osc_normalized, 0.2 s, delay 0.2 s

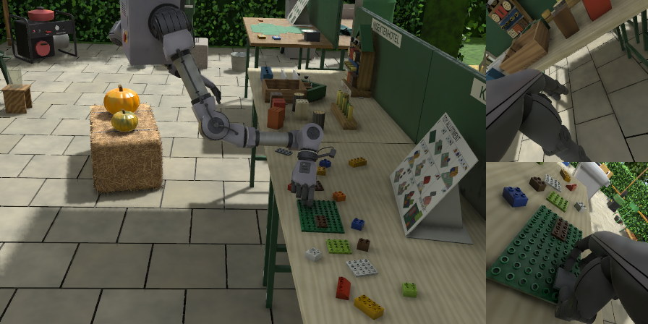R 404 -579 10, -2 -2 -100, -46 -89 3, 15, tips 15 25 108, 23 66 110, 5 45 63, -12 43 57, -28 40 51. L 344 483 25, 0 0 -100, -100 0 0, 96, tips 15 12 123, 26 -105 124, 5 -106 125, -16 -106 122, -40 -102 103. Base. Camera -286 -1948 819, 30 87 -40, 95 -31 4

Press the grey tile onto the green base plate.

[-0.007, 0.007, -0.025, 0.000, 0.000, 0.000, 0.99, -0.001, 0.007, 0.000, -0.006, -0.006, 0.000, 0.000, 0.000, -0.008, 0.001, 0.001, -0.008, 0.000, 0.000, 0.000, 0.000, 0.000, 0.000, 0.000, 0.000, 0.000, -1.00, 0.000, 0.000, 0.000, 0.000, 0.000, 0.000, 0.000, 0.000, 0.000, 0.000, 0.000, 0.000, 0.000, 0.000, 0.000, -0.002, 0.000, 0.000]
